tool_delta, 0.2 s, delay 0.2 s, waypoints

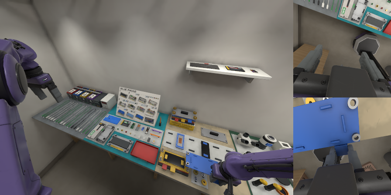R 360 650 145, 1 100 -1, 94 -1 -35, 29. L -479 297 389, 0 100 0, 98 0 -21, 94. Base. Camera 765, 0 60 80, 100 0 0

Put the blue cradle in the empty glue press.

R498455500501501499491 L500500500500500500500 B500500499
